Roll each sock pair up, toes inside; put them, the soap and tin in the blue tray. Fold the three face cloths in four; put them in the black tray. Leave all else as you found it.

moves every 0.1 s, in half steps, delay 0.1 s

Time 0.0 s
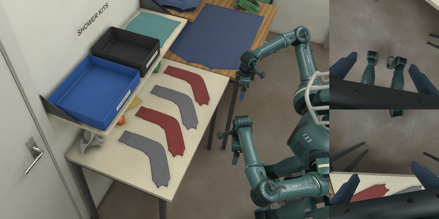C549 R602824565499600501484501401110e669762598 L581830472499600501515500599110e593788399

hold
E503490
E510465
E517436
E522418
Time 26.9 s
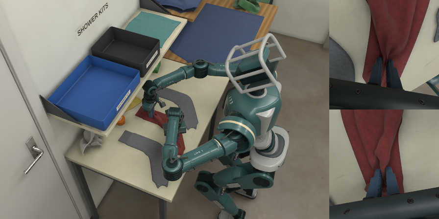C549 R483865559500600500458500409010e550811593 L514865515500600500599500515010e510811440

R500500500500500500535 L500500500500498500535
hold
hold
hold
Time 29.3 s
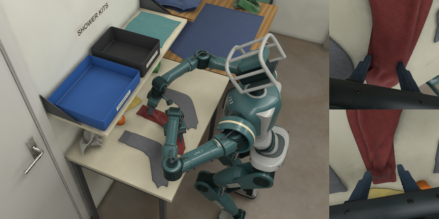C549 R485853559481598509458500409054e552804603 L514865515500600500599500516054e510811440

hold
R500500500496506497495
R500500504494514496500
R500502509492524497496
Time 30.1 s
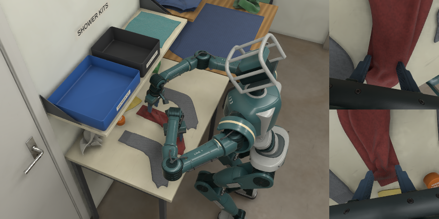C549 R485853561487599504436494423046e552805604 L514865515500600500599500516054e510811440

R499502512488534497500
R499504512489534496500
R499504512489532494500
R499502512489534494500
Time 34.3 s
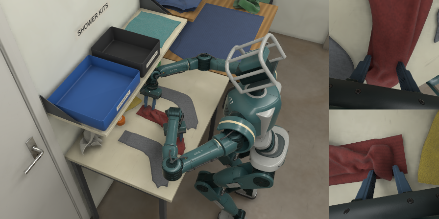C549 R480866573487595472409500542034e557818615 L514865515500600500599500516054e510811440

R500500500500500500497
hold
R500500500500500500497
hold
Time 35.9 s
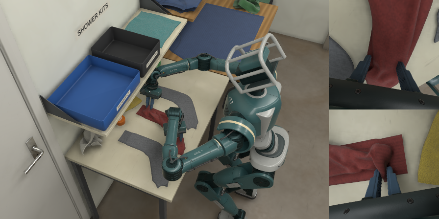C549 R480866573487595472409500542010e557818615 L514865515500600500599500516054e510811440

R500500500500500500497
hold
R500500500500500500497
hold
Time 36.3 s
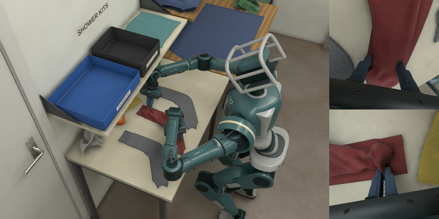C549 R480866573487595472409500542004e557818615 L514865515500600500599500516054e510811440

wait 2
R500496500
R498490501500500500507
R496482502
R496480502503498501500
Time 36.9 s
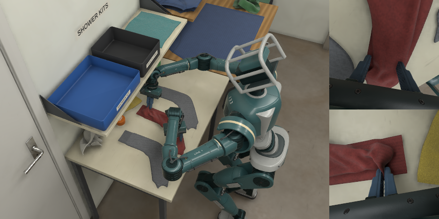C549 R480865573487595472410500543005e557817615 L514865515500600500599500516054e510811440

R491484504504500503500
R484490508503502507500
R478494510504504509500
R476498511504504509500
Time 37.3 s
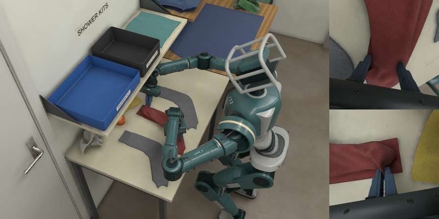C549 R478862574486595473409498542005e557815614 L514865515500600500599500516054e510811440

R476500509505504511500
R476500511505504511500
R480498509504502509500
R485500507503502505500
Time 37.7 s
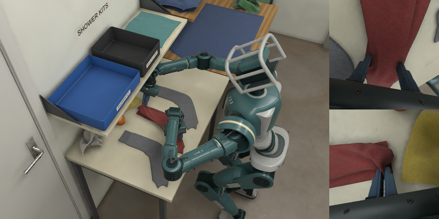C549 R473861576477595477411489545005e556815613 L514865515500600500599500516054e510811440

hold
hold
hold
hold
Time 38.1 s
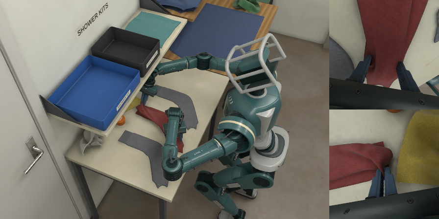C549 R471861577475594479412487545005e556814613 L514865515500600500599500516054e510811440

hold
R502500504
R505502506
R510504511498500501500
R511504515
R512508512496498497500
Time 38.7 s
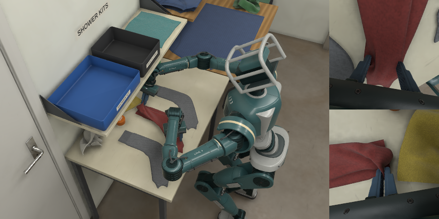C549 R472862578475594478412487545005e557815615 L514865515500600500599500516054e510811440

R511514506497498493500
R509516500496498491500
R505512497497498493500
R504506498498498496500
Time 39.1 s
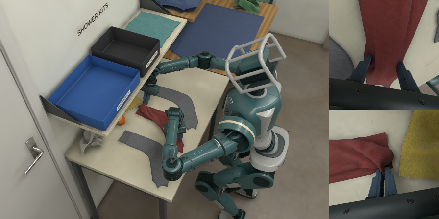C549 R474864580479595476411491545005e558816616 L514865515500600500599500516054e510811440

hold
R500500500
hold
R500500500500500500525
hold
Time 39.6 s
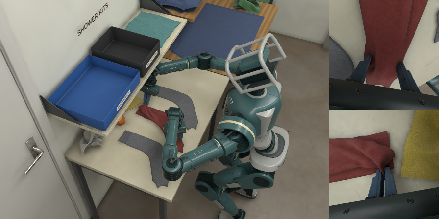C549 R475865580480595475411493544005e557817615 L514865515500600500599500516054e510811440

hold
hold
hold
hold
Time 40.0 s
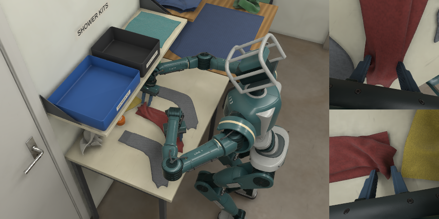C549 R475865580480595475410493544029e557817615 L514865515500600500599500516054e510811440

hold
hold
R501486502502500504500 L500482500
R506470504505502506500 L499464498500502500500
R522458510508498507500 L496450491
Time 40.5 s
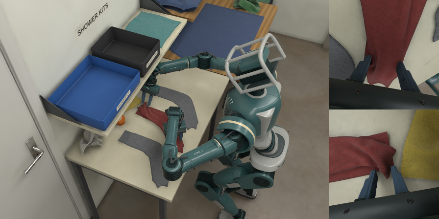C549 R475864580480595475411492544030e558816616 L514864515500600500599500516054e510810440

R543458515510492507500 L491448480
R560464520511486504500 L486456469
R571474520512480501500 L482468462
R566482518511480499500 L483478464500500500500
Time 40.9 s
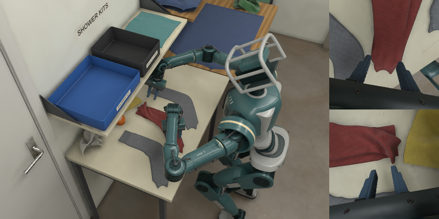C549 R485855583476595481408484537030e563813626 L512853510500600500599500515054e512807436

R559484517510484498500 L486482474e513510476
R551488514507486497500e516494519 L490486483e507544490
R531494510505490497500e517500517 L495494489500500500500e502546499
Re504504505 L497500495
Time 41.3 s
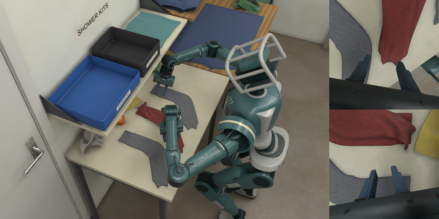C549 R496851586479597485405483525030e570811634 L509849504500600501599500515054e515810431

R503500501
L500500500
hold
B500503500
B500507500
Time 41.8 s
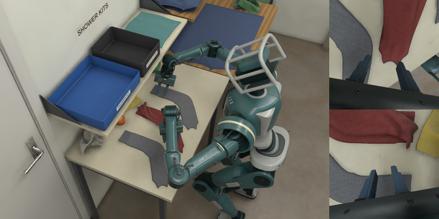C549 R497851587479597485404483524030e571811635 L509849504500600500599500515054e515813431

B500513500
B500519500
B500525500
B500529500
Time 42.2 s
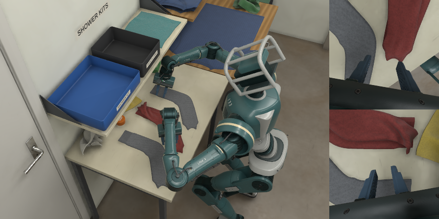C549 R495851582479597485404483524030e569811630 L507849500500600500599500515054e513813427

B500532500
B500534500
B500536500
B500537500
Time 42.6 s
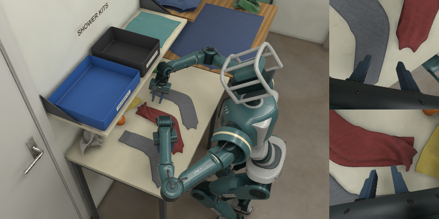C549 R490851572479597485404483524030e563811618 L502850489500600500599500515054e507813415

B500537500
B500535500
B500532500
B500528500
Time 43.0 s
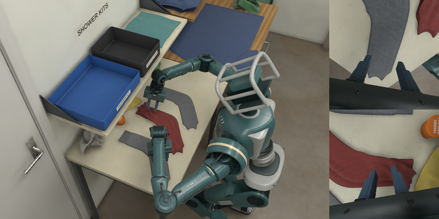C549 R483851558479597485404483524030e557811604 L495850475500600500599500515054e501813400

B500524500
B500520500
B500515500
B500509500
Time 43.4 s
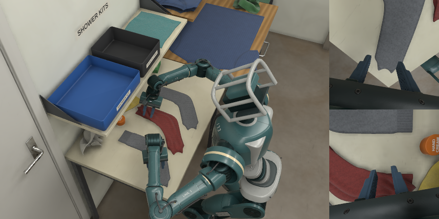C549 R478851546479597485404483524030e552811594 L490850463500600500599500515054e496813391

hold
hold
R499502494504494500516 L502500504500500500496
R497504488509484500500 L503502505
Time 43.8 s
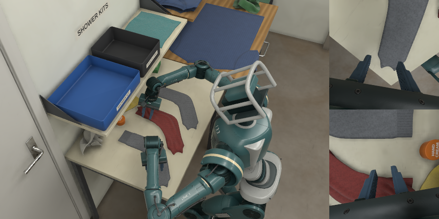C549 R477851544479597485404483524030e551811592 L489850461500600500599500515054e495813389

R493508481512476503500 L503504507500498500500
R493510477517470503500 L507504510
R494510472520466504500 L508504512500498500500
R492508473520466504500 L507506510
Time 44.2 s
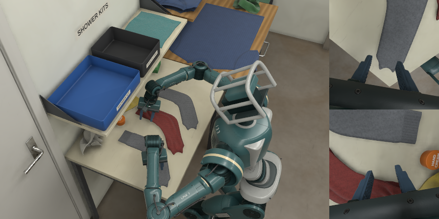C549 R476853541480598490402481507046e548810589 L490850463500600500599500516050e494813390

R490508474520466504500 L507506510500498500500
R490510474519466502500 L505506511498498501500
R486508475516466501500 L505506511
R484508479516464501500 L504506509
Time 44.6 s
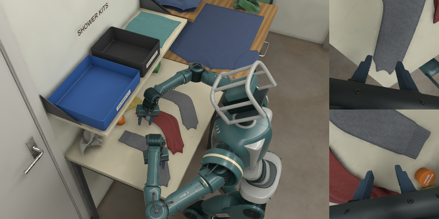C549 R474855535479598499404479479046e543809583 L492851465500600500599500517050e493814392

R482506480515464500500 L506508508
R480504481515464500500 L504510509
R477504480515464500500 L504510509
R475504481515464500500 L504510509
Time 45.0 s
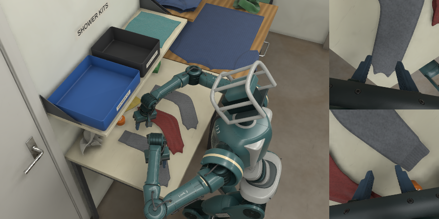C549 R471856531479598504412483456046e539807576 L493853467500600500599500517050e492815394

R476506482514464498500 L504510509
R478504481513464499500 L504510509
R478504481513464499500 L504510509
R476506482514464498500 L504512509
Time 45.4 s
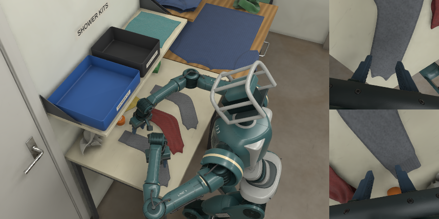C549 R465857526478597510429491430046e535806569 L493855469500600500599500517050e491816396

R472516482513464499500 L504522509
R469526481507466497500 L504532509
R471536485502472495500 L504538509
R474534488499480494500 L503538505
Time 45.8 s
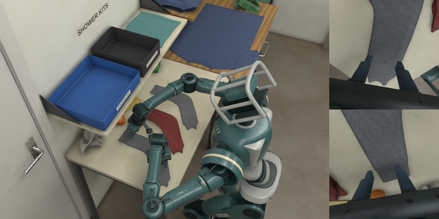C549 R461859523477597512447499415046e532807561 L494859471500600500598500517050e490818398

R484522494498490496500 L501524502
R495508498
hold
hold
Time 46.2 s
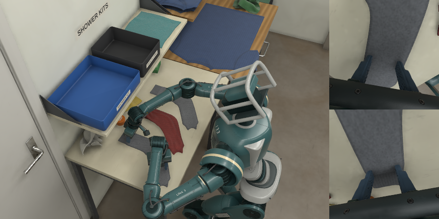C549 R456865521480598510458500409046e531809556 L495865472500600500598500517050e491820398

hold
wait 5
R498502501 L500502500
R498506501 L500504500
R500508500 L500506500
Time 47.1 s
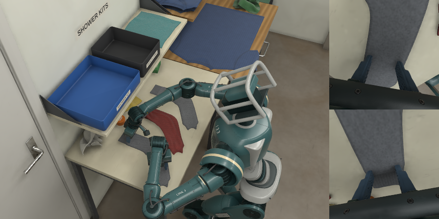C549 R456865521480597510458500409046e531809556 L495865472500600500599500517050e491820398

R500506500 L500506500
R498506501 L500506500
R498506501
R498506501 L500504500
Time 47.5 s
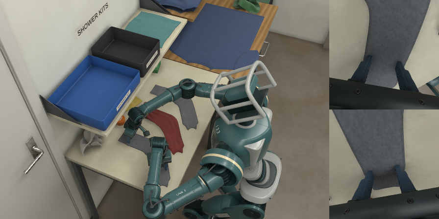C549 R456866521480597510458500409046e531810556 L495866472500600500599500517050e491821398

L500506500
L500506500
L500506500
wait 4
R498506501500500500495 L499506498499500498495
hold
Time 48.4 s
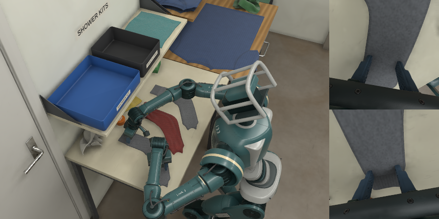C549 R456867521480597510458500409046e531810555 L495866472499600500598501517050e491821398

R500506500500500500495 L500506500500498500495
R500506500498500501495 L500504500500498500495
L502504499499500498495
R500508500500500500495 L500506500499500498495
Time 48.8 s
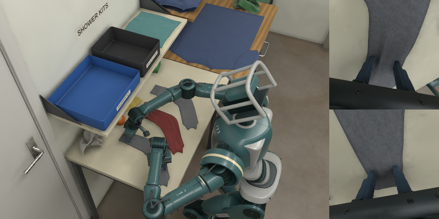C549 R456867521479597510458500409036e531810556 L494866472499600500598501518040e491821398

L500506500500500500495
R500506500500500500495 L500504500500500500495
L500506500499500498495
R498506501499500498495 L500506500499500498495
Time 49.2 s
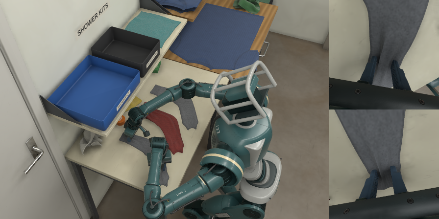C549 R456867521479597510458500409026e531810556 L494866472499600500598501518031e491821398

L502504499500500500495
R500506500500500500495 L502504499500500500495
L499506498499500498495
R500506500500500500495 L499506498499500498495
